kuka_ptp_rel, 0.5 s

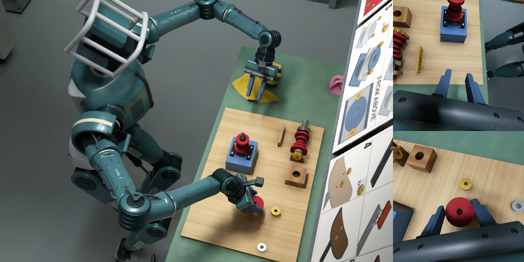R joints 110 57 -123 105 -101 43 32, 549 -255 930, 50 20 -84, 37 -93 0, 59. L joints 92 42 -88 81 122 -82 110, 502 138 1003, -17 -52 -84, -95 32 0, 31. Torso joints 370. Base. Camera 558 -1147 2521, -13 58 -80, 99 16 -4

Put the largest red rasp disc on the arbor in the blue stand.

R: PTP_REL {A1 8.51, A2 -6.94, A3 5.66, A4 6.20, A5 4.44, A6 10.63, A7 10.80}
R: GRIP(49.1)
L: PTP_REL {A1 -0.04, A2 -0.01, A3 -0.02, A4 0.02, A5 -0.03, A6 0.06, A7 -0.01}
